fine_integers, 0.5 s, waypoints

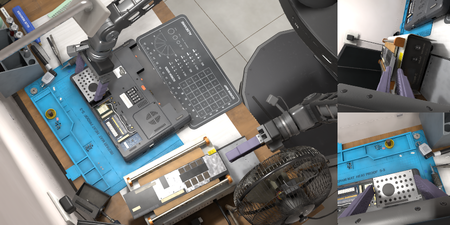R 781 -310 76, 39 0 -92, -2 -100 -1, 99. L 587 131 129, 95 -16 -26, -26 4 -97, 15. Camera 918 375 1568, -17 -29 -94, -81 58 -3
78117,-30963,7648,-30766,359,-6243,9926,58727,13128,12939,-13072,15338,-11766,1456

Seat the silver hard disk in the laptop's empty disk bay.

78150,-30839,6266,-30775,362,-6092,9375,60210,12802,13048,-13073,15339,-11769,1456
